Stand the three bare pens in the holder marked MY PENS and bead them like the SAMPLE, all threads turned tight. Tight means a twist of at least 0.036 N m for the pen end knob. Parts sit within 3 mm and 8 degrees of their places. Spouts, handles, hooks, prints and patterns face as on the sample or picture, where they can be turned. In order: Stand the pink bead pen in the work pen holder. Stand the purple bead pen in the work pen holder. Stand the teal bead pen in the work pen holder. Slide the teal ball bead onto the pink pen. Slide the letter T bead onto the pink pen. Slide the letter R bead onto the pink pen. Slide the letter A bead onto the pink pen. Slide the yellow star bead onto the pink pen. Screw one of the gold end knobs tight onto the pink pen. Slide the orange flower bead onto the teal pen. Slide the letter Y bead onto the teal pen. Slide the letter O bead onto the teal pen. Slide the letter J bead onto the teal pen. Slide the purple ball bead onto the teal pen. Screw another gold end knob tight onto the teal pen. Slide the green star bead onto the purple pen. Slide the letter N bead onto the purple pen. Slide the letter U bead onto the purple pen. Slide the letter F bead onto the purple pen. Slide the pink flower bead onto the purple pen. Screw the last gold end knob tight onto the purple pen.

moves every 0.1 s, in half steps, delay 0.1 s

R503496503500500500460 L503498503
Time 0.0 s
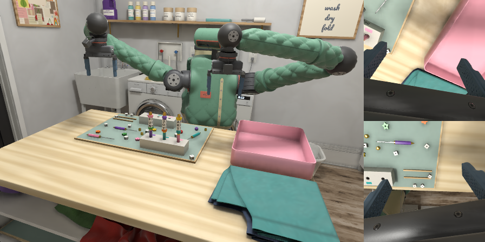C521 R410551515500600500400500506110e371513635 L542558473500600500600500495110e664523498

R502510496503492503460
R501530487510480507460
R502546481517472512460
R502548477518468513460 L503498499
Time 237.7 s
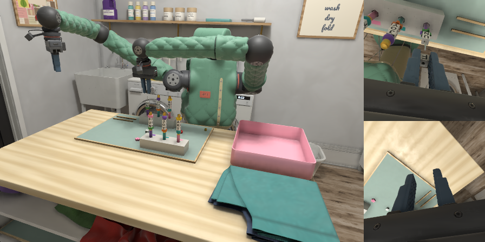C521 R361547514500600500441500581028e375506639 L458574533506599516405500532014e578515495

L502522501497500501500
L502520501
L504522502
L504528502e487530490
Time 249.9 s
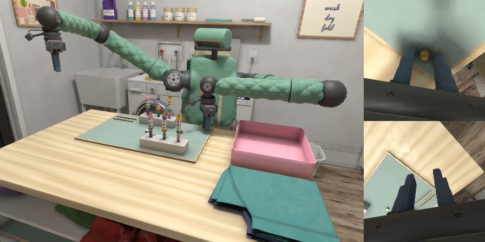C521 R361547514500600500441500581028e375507639 L532613512500600500481500598030e655556485

hold
hold
L501498503500500500479
hold
L502498501
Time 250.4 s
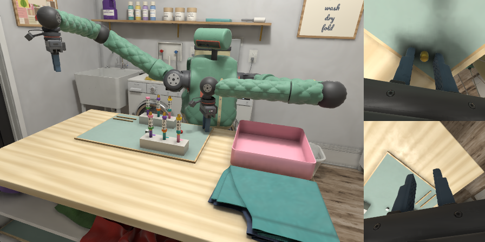C521 R361547514500600500441500581028e375507639 L532613513500600500481500598030e655556485

L502498501
hold
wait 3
L501484503500498500500
L501466503500494500500
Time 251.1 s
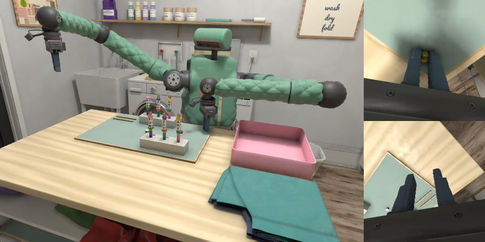C521 R361547514500600500441500581028e375507639 L532613513500600500481500598012e655556485

L502440501500486500500
L504418502500476500500
L502400501500468500500e497436512
L501392503500464500500e498430514
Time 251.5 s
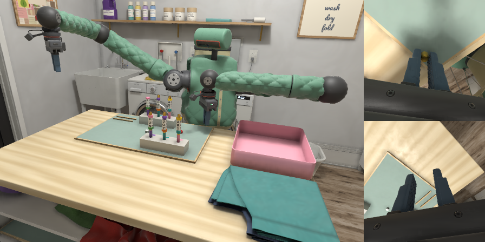C521 R361547514500600500441500581028e375507639 L532600512500600500469500595012e655546487

L501388503500462500500e496428518
L498388504500462500500e492430518
L489394504500460500500e484430517
L479406508500462500500
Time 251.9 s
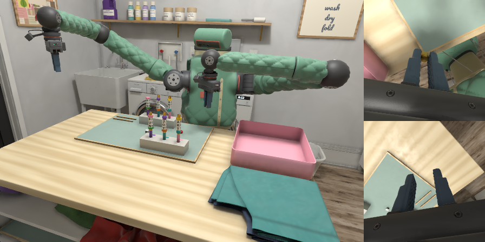C521 R361547514500600500441500581028e375507639 L531578513500600500445500583012e654530491

L466422513500462500500
L455440517500462500500
L447458520500462500500
L441472520500462500500
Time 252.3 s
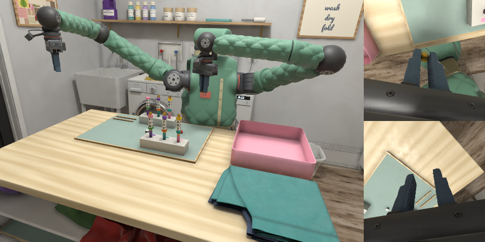C521 R361547514500600500441500581028e375507639 L523564515500600500424500565012e645518494

L430488524499462502500
L422500529499462502500
L412510531499462502500
L402518533500462500500
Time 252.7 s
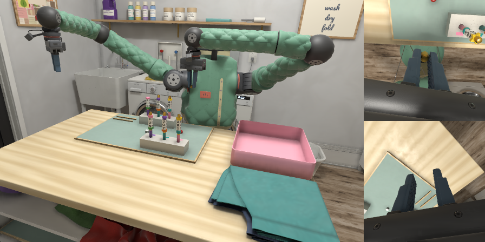C521 R361547514500600500441500581028e375507639 L508562520500600500409500542012e629510494

L398522533500462500500e383470507
L399522534499462502500e385472512
L401522535499464502500
L401522535499464502500
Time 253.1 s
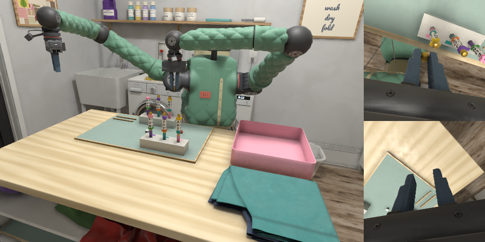C521 R361547514500600500441500581028e375507639 L487567526501600500401501516012e606504497

L399522534499462502500
L400522532499462502500
L417518529499468502500
L437512522499476502500
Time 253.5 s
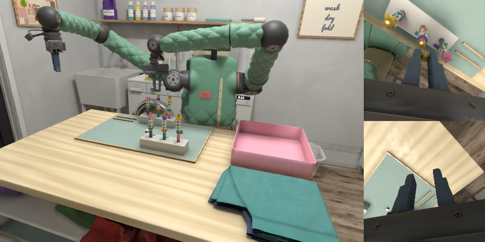C521 R361547514500600500441500581028e375507639 L466572533501600500401501489012e585500502

L466504513499486502500
L486500507
hold
L501498503500500500500
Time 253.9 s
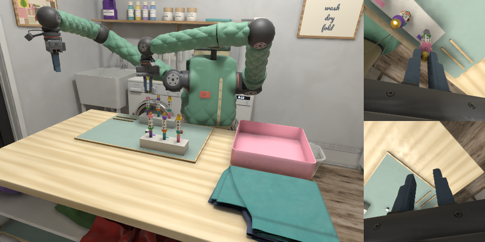C521 R361547514500600500441500581028e375506639 L459574535500600500402500481012e580500504

hold
hold
hold
hold
